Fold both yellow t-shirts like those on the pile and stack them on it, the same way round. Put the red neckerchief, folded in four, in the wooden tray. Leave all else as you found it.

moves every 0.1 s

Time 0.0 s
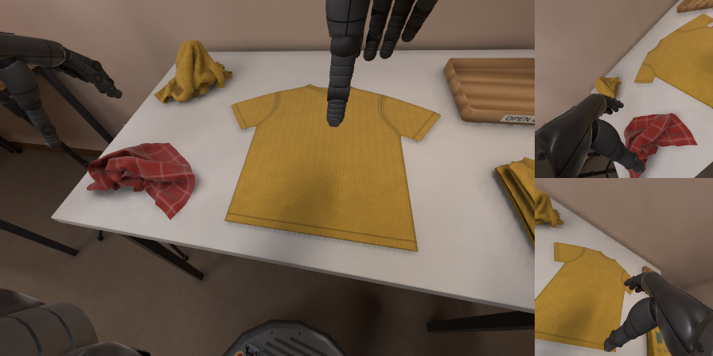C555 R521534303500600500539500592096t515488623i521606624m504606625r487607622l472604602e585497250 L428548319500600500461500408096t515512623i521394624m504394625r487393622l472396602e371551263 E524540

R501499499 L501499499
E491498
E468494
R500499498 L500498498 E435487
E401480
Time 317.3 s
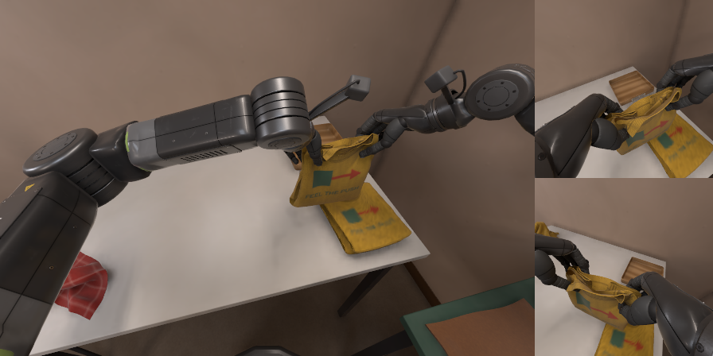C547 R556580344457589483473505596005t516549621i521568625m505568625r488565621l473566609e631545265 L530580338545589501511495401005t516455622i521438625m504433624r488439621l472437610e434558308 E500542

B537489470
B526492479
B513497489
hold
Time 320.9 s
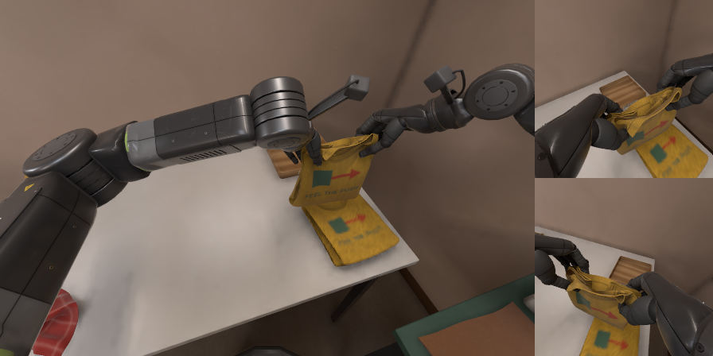C546 R556580344457589484473505596005t516549621i521568625m505568625r488565621l473566609e631545266 L530580339546589501511496401005t516455622i521438625m504433624r488439621l472437610e434558309 E500542

R501499498 L501499497
R503499496500499500500 L503499495500499500500
R506499494500498500500 L507499492500498500500
R509498492500498500500 L509499490500498500500
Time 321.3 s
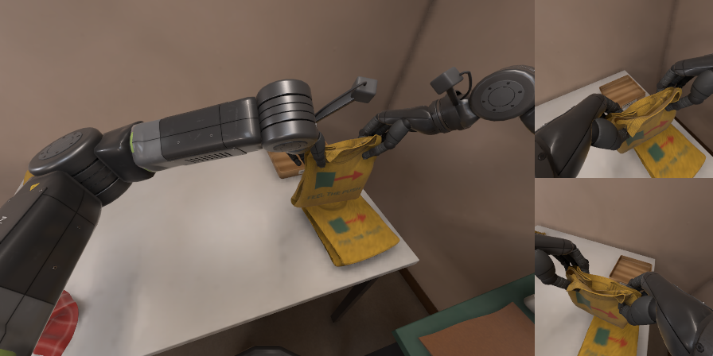C546 R558580343457589483472505596005t516549621i521568625m505568625r488565621l473566609e632545265 L532580337546589502513496401005t516455622i521438625m504433624r488439621l472437610e436558309 E500542

R511498491500497500500 L512499488500498500500
R511499490500497500500 L512499486500497500500
R511499490500497500500 L512499486500497500500
R511499490499497499500 L512499486500497500500
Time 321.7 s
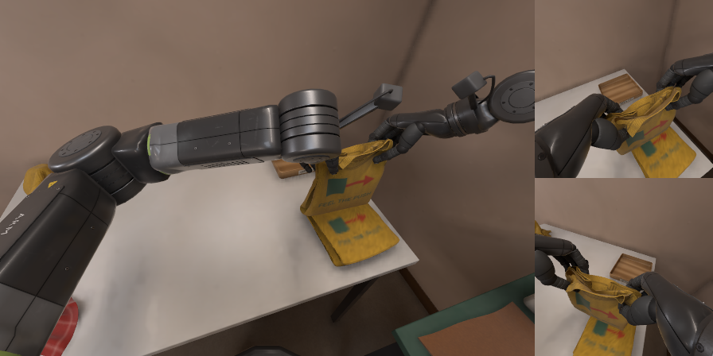C546 R563580339458589481468505594005t516549621i521568625m505568625r488565621l473566609e634547261 L537580332545589504517496402005t516455622i521438625m504433624r488439621l472437610e442558310 E500542

R511499490499497499500 L512499486499497500500
R511500490500497500500 L512500486499497500500
R511500489500496500500 L511500486500497500500
R511499489500496500500 L512500486500497499500
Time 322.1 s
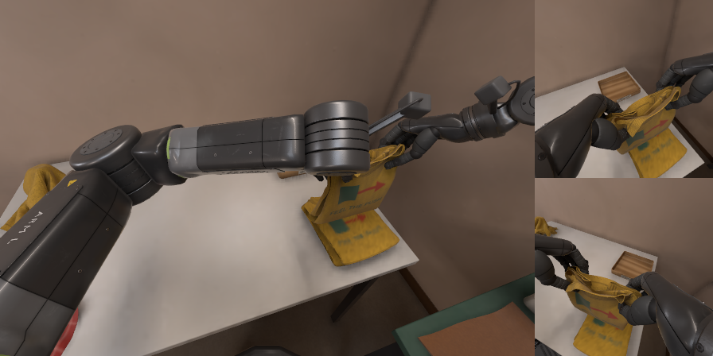C546 R568580335459589479463505593005t516549621i521568625m505568625r488565621l473566609e636548257 L542580327545589505521495402005t516455622i521438625m504433624r488439621l472437610e449557310 E500542

R510499489499497500500 L511499486500497499500e517495499
R510500489500497500500 L510500486499497500500e516488499
R509500488500497499500 L510500485500497500500e515482499
R509500488500497499500 L510501485500497500500e514480499
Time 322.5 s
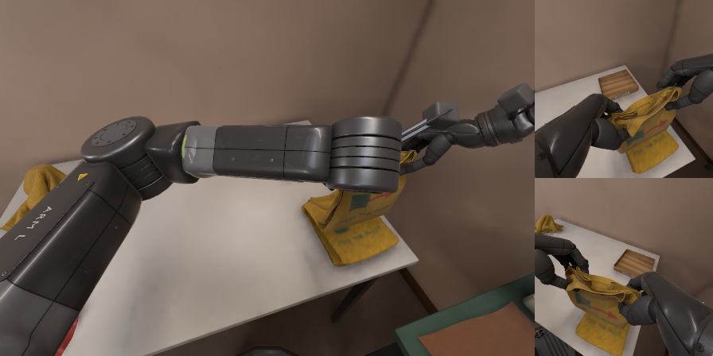C546 R572581331461589477459506591005t516549621i521568625m505568625r488565621l473566609e637549252 L547581321545589507525494403005t516455622i521438625m504433624r488439621l472437610e455554310 E500542

R508500489499497500500 L509500485500497500500e514479498
R508500489499496500500 L508500486499497500500e514479497
R508501488 L509500486499497500500e515479496
R508502488500497500500 L509502486e516480495
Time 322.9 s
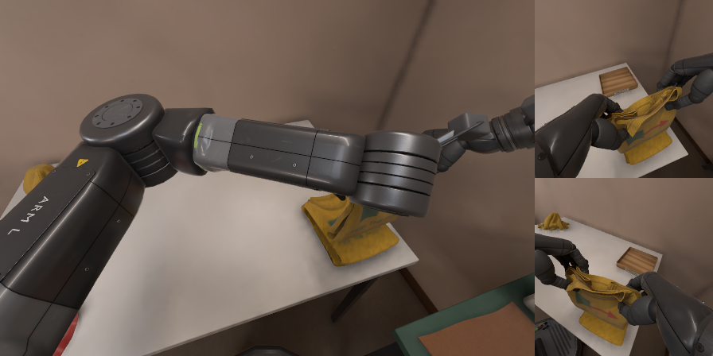C546 R576582326462589474456507589005t516549621i521568625m505568625r488565621l473566609e638549248 L551582316545589508530494405005t515455622i521438625m504433624r488439621l472437610e461545309 E500542

R507504488 L508504485500498500500e514481495
R507506488500498500500 L507506486500498500500e515482494
R506507488500498500500 L506507487500498500500e515485494
R505507490 L505506489e514492495
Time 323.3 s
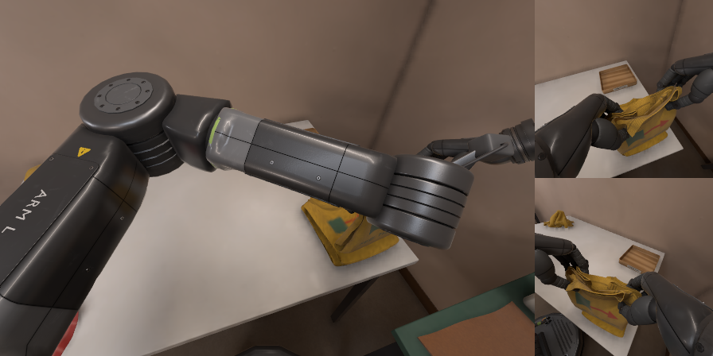C546 R579584322462589474453506588005t516549621i521568625m505568625r488565621l473566609e639551244 L554584312545589509532494405005t515455622i521438625m504433624r488439621l472437610e466538307 E500542

R503505492500499500500 L504505491500499500500e510497497
R501503494 L502503493
R500501497500499499500
L499500499
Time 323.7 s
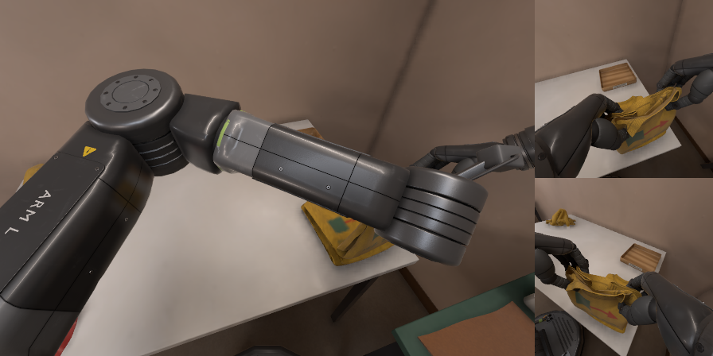C546 R580586320463589473452506587005t516549621i521568625m505568625r488565621l473566609e640551241 L556586309544589510533494406005t515455622i521438625m504433624r488439621l472437610e468537306 E500542

hold
hold
hold
hold
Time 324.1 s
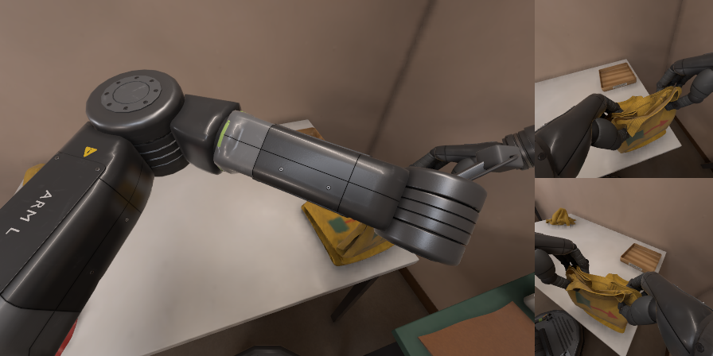C546 R580586320463589473452506587005t516549621i521568625m505568625r488565621l473566609e640551241 L556586309544589510533494406005t515455622i521438625m504433624r488439621l472437610e468537306 E500542

hold
R499501499 L499501499
R499503499 L499503499
R499506499 L499506499
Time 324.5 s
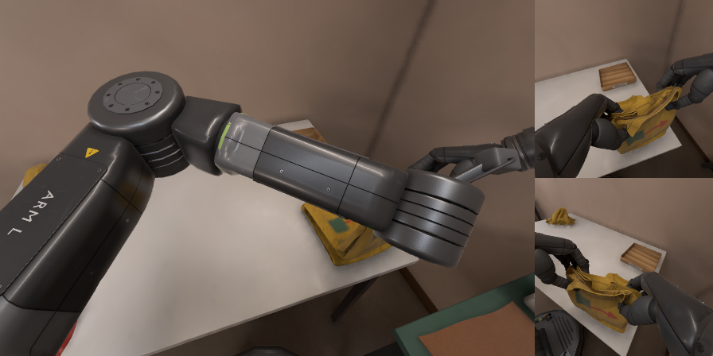C546 R580587320463589473452507587005t516549621i521568625m505568625r488565621l473566609e640551241 L556587309544589510533494406005t515455622i521438625m504433624r488439621l472437610e469538306 E500542

R499508499501500501500 L499508499501499500500
R499510499 L499510499
R499511499 L499511499501500500500
R499509500501500500500 L499510499
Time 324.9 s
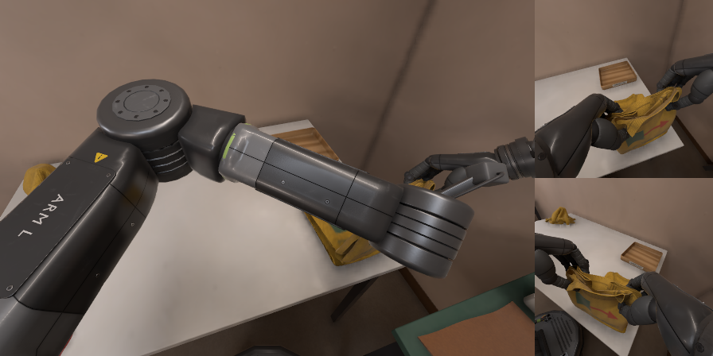C546 R580591320462589474452505587005t516549621i521568625m505568625r488565621l473566609e640552241 L556591309544589511533495406005t515455622i521438625m504433624r488439621l472437610e469540306 E500542

R499509501 L498509501e501510501
R497508504 L497508503e499515502
R496507507 L496507506e496516503
R495505509 L495505509e495515503
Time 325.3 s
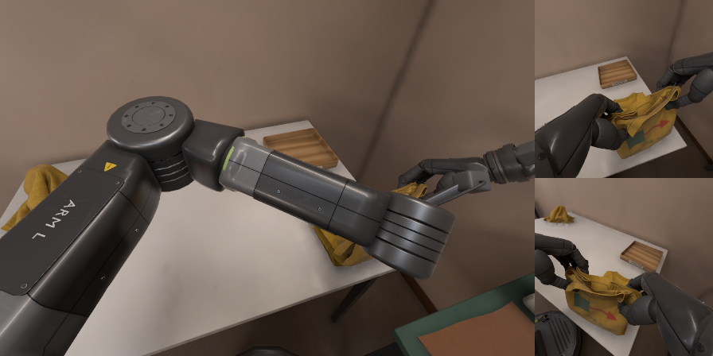C546 R579595322462589474452505587005t516549621i521568625m505568625r488565621l473566609e639552242 L555595311544589511533495406005t515455622i521438625m504433624r488439621l472437610e468545307 E500542

R495504509 L494504510e496513502
R495502507 L495502508e495512502
R496501505 L497501505e498511501
L498500502501500500500e500507500
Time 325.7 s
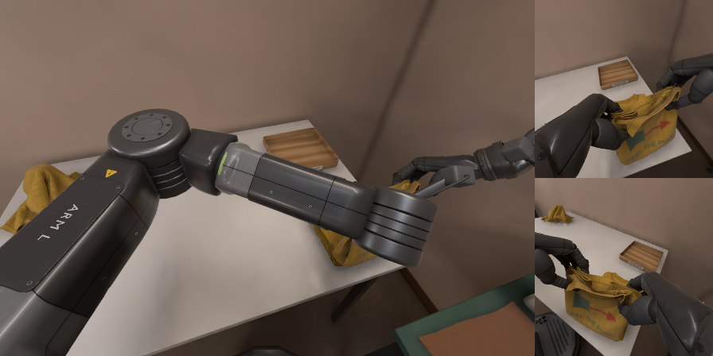C546 R578596325462589474452505587005t516549621i521568625m505568625r488565621l473566609e639552245 L554596314544589511533495406005t515455622i521438625m504433624r488439621l472437610e466550308 E500542

hold
hold
R499499499
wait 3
R498499501 L498500501
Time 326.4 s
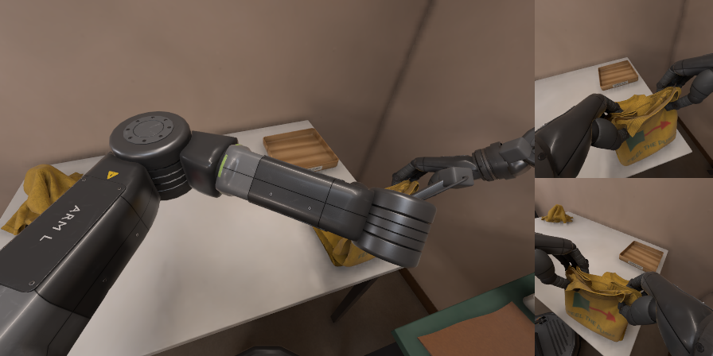C546 R578597325462589474452505587005t516549621i521568625m505568625r488565621l473566609e639552246 L554597314544589511533496406005t515455622i521438625m504433624r488439621l472437610e466551308 E500542

R497501503 L497501503499500499500
R496503505499500499500 L496503506498500499500
R496504508498500499500 L495504508498500499500
R495505510497500499500 L495505510498500499500
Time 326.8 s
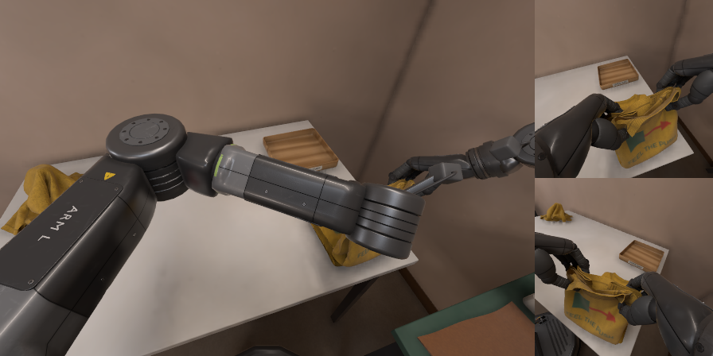C546 R577598328463589473452506587005t516549621i521568625m505568625r488565621l473566609e638552249 L553598316545589510533493406005t515455622i521438625m504433624r488439621l472437610e464552309 E500542

R494506511497500499500 L494506511498500499500
R494507511498501498500 L493507511497500499500
R494507510498501498500 L494507510497500499500
R494506510497500498500 L494507511497500498500
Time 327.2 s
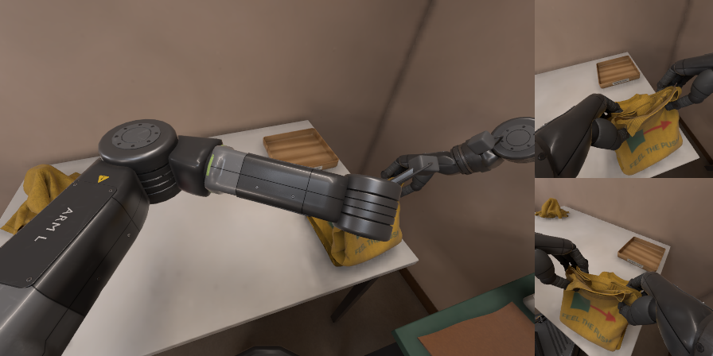C546 R575601332464589470452510587005t516549621i521568625m505568625r488565621l473566609e636553255 L551601320546589507533490406005t515455622i521438625m504433624r488439621l472437610e459555309 E500542

R494506511496500498500 L494507511497500498500
R494506512496500498500 L493507511496500498500
R494507512496500498500e492496519 L494506511496500498500
R494507511496500498500e492497518 L494506511496500498500e491504501
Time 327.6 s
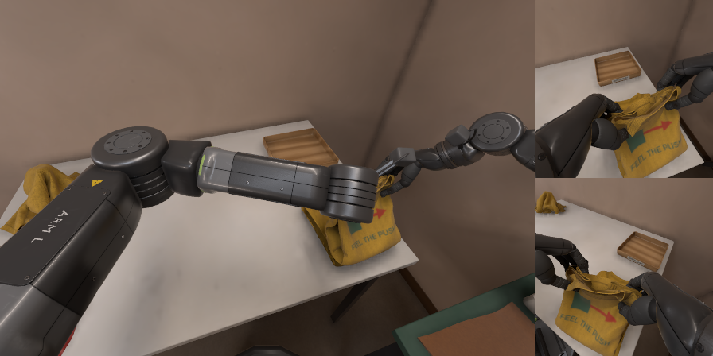C546 R573604337467587464452517586005t516549621i521568625m505568625r488565621l473566609e633552263 L549604325548587501532483407005t515455622i521438625m504433624r488439621l472437610e455558310 E500542

R494506511496500498500 L494507511496500498500e493505500
R494507510496500498500 L494507510495500497500e492505500
R494508510496500498500 L494508510495500497500
R495509510495500497500 L494509511495500497500
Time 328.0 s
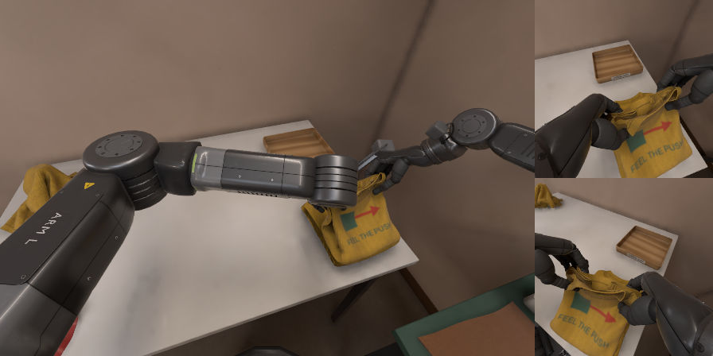C546 R571608341469586459453523585005t516549621i521568625m505568625r488565621l473566609e629552270 L547608330551586496532476408005t515455622i521438625m504433624r488439621l472437610e451560310 E500542

R495508510494500497500 L495508510494500497500
R495509510493500496500 L494509510493500497500
R495509509493500497500 L495509509493500497500
R495509509494500497500 L495509509494500497500
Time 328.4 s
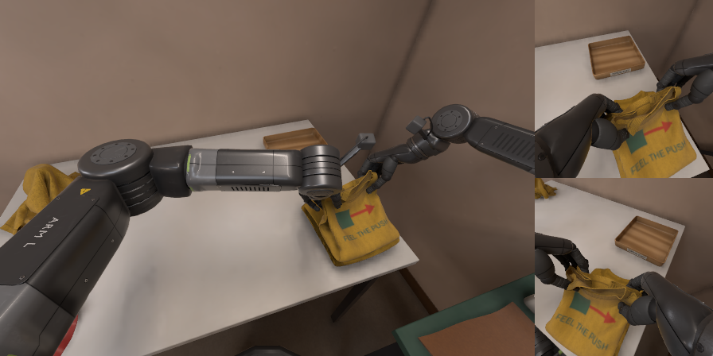C547 R570611345472583452454532583005t516549621i521568625m505568625r488565621l473566609e624553278 L546611333554583489531468410005t515455622i521438625m504433624r488439620l472437610e448563309 E500542

R496508507495500497500 L496508507495500497500
R496505505496500498500 L496505505496500498500
R497503503 L497503503497500499500
R498501501499500499500
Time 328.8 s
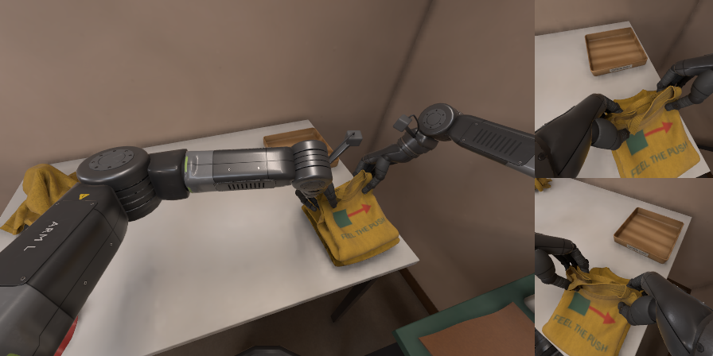C547 R569615347474580446455539580005t516549621i521568625m505568625r488565621l473566609e620554282 L544614336557580483530460413005t515455622i521438625m504433624r488439620l472437610e446566309 E500542

hold
L499499499
hold
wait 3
R499500500499500500500 L499500501499500499500
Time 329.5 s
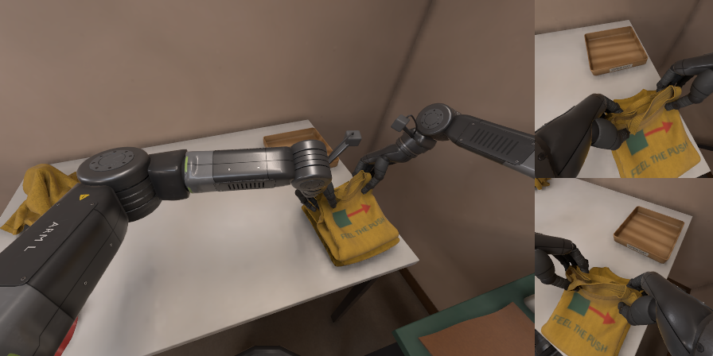C547 R569615348475580446455540580005t516549621i521568625m505568625r488565621l473566609e620554283 L544615336557580482530460413005t515455622i521438625m504433624r488439620l472437610e446566309 E500542

R498501502498500499500 L498502502498500499500
R497504504496500498500 L497504504496500498500
R496506506494500497500 L496505506495500497500
R496508507493500497500 L495507507493500496500
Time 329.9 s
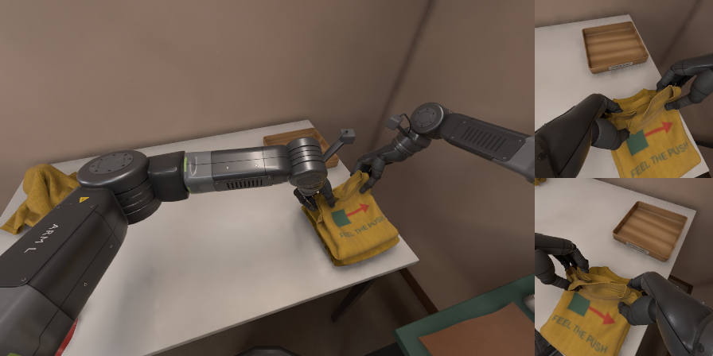C546 R568617349477578441456545578005t516549621i521568625m505568625r488565621l473566609e616554287 L544616338559578479529455415005t515455622i521438625m504433624r488439620l472437610e445568309 E500542

R495508507493500496500 L495508507492500496500
R496508506493500496500 L496508506492500496500
R496507506492500496500 L497508505493500497500
R497507505493500497500 L497507504493500497500
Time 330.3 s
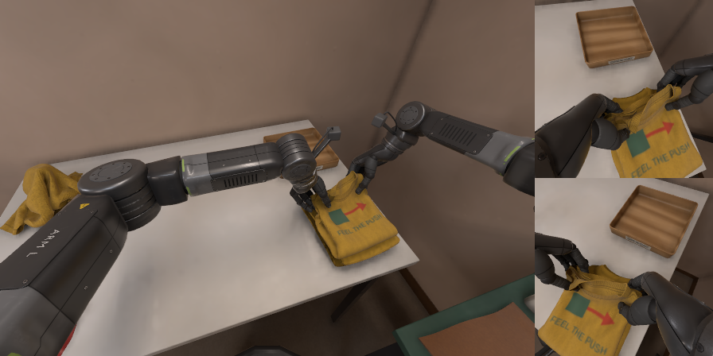C547 R567620352480572434459555572005t516549621i521568625m505568625r488565621l473566609e608556293 L543620341563572470526445421005t515455622i521438625m504433624r488439620l472437610e444572308 E500542

R497506503494500497500 L498505504494500497500
R498504501495500497500 L498504503495500498500
R498501501 L498503501497500498500e501500500
R498500500499500499500 L499501499498500499500e500498500
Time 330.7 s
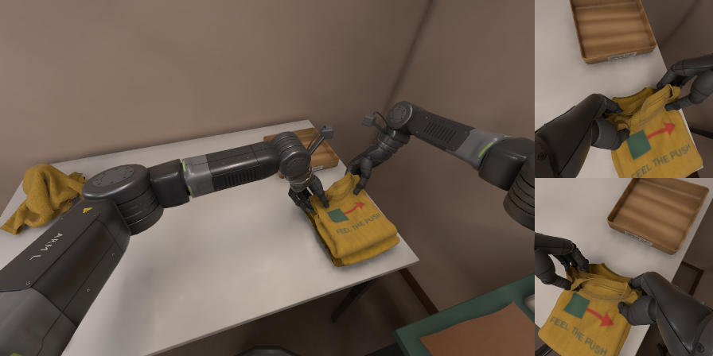C547 R567622353483568429461562568005t516549621i521568625m505568625r488565621l473566609e602558297 L542622342565568465525439425005t515455622i521438625m504433624r488439620l472437610e444574307 E500542

Le501499500
L499499499
hold
hold
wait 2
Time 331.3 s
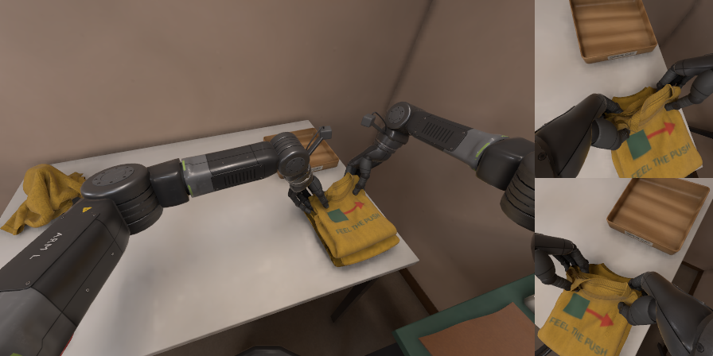C547 R566623353483568428461562568005t516549621i521568625m505568625r488565621l473566609e602558298 L542623342565567465524438426005t515455622i521438625m504433624r488439620l472437610e444573307 E500542

hold
R500498499499500500500t501507496l500501500 L499498499t502490496i500510497r500499500l500499500
R499498500t500495501i500498500m499500500r500504501l500504500 Lt501502500i500502499m500498501r499495501l500495500
R499498500t499478503i500504500m500505500r500509501l500509500 L499498500t500518502i500492500m500494501r499488501l500490500
Rt499471504i500508501m500507501r500510501l500510500 L499498500t499525502i500487500m500492501r500488501l500489500
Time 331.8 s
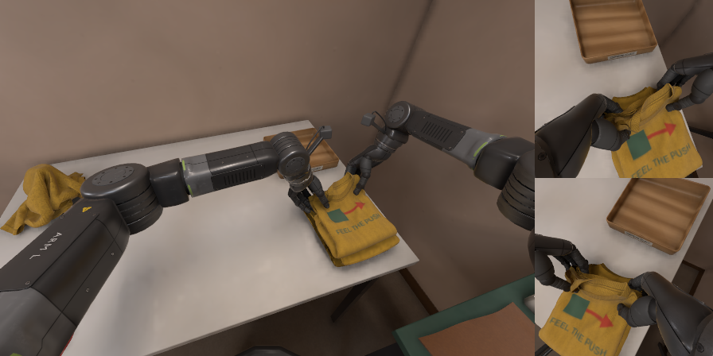C547 R566622354483567428461563567011t516543622i521568625m504569625r488568621l473570609e601558298 L542622342565567465524438426011t516460622i521437625m504431625r487434621l472432610e444573307 E500542

R499497499t499473502 L499497500t499525502i500486500r500490500l501490500
Rt499486500r500505500l500504500 L499497499499500499500t500513501i500493500
R498498500r500504500 Lr500496500
R498498500499500499500 L498499500r500499500
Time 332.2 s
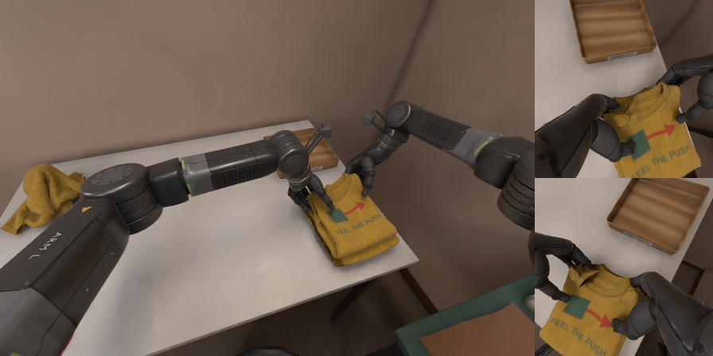C546 R566622354483567428461563567043t515518624i521575626m504575626r488575621l473578609e601558298 L542622342565567464524437426043t515482624i521424625m504425625r488425621l473422610e444573307 E500542

R498498500r499503500 L498498500r500499500
R499498500
hold
Rr500501501 L500498499
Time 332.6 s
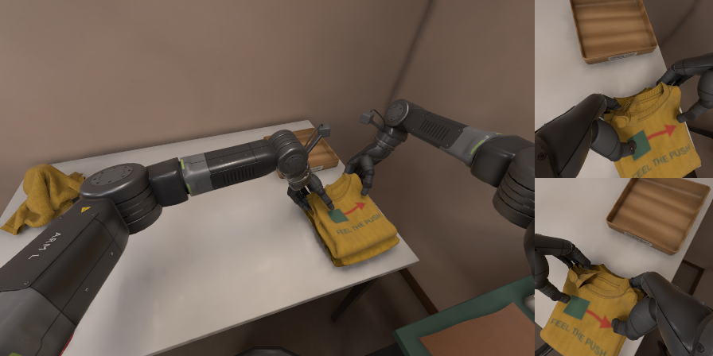C546 R566622354483566427461564567043t515518624i521575626m504575626r487577621l473578609e600558299 L542622343565566464524437426043t515482624i521424625m504425625r488424621l473422610e444573307 E500542

hold
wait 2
R498498500 L498499501
R497498502r500500499 L497499503
R496498504r500499500 L497498505
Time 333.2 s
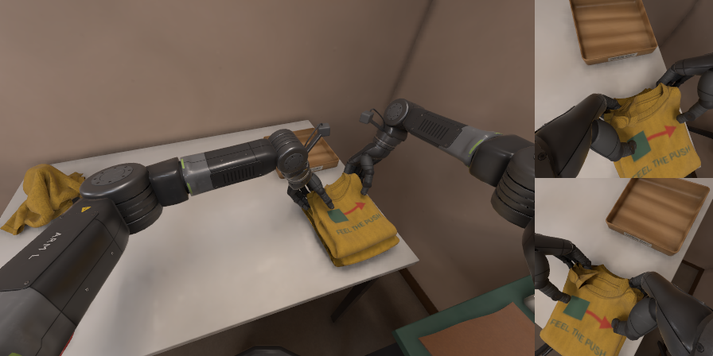C546 R566621355483567427461564567043t515518624i521575626m504575626r487577622l473578609e599558299 L542622343565566464524437426043t515482624i521424625m504425625r488424621l473422610e444573307 E500542

R496498506501500501500 L496498506
R495498508r500499500 L495498508501500501500
R495498509502500501500 L494498510502500501500
R494499510503500501500 L495498511503500501500
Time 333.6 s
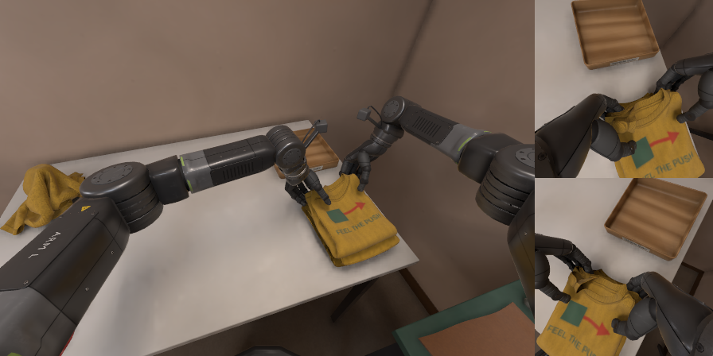C547 R565621358483567428461563567043t515518624i521575626m504575626r487576622l473578609e595559302 L540621346565567464524437426043t515482624i521424625m504425625r488424621l473422610e444573307 E500542

R495499510504500501500 L495499510504500501500
R494499510504500501500 L495499509504500502500
R494498510504500501500 L494499510504500502500
R494498510504500501500 L494499511504500502500
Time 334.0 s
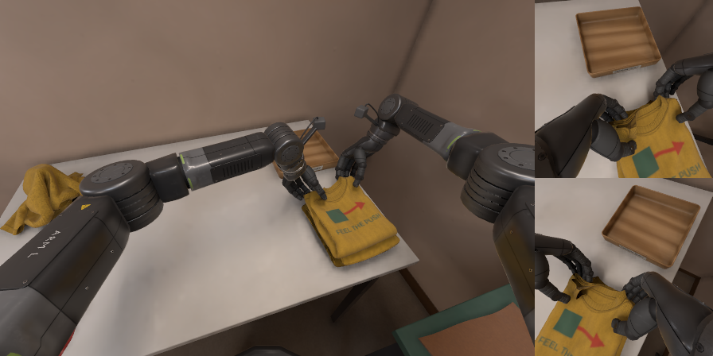C547 R562621363481570432459558571043t515518624i521575626m504575626r487576622l473578609e591560303 L538621352563571468526442423043t515482624i521424625m504425625r488424621l473422610e445572308 E500542

R495498509504500502500 L494499510504500502500
R495498509505500502500 L495498510505500502500
R495498509505500502500 L495498510505499502500
R494498510505500502500 L495498510505499502500
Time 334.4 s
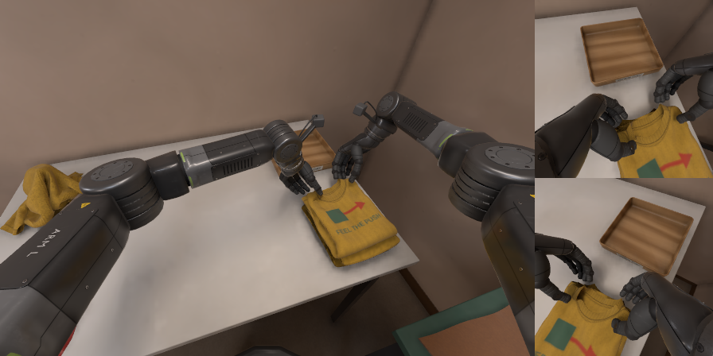C547 R561621368479574436458552574043t515518624i521575626m504575626r487576622l473578609e587561305 L536621356561574473527448419043t515482624i521424625m504425625r488424621l473422610e445571308 E500542

R494498510505500502500 L494498510505500502500
R494498509506500502500 L494498510506500502500
R495497508506500502500 L494498510506500502500
R496497508505500502500 L495497508505500502500
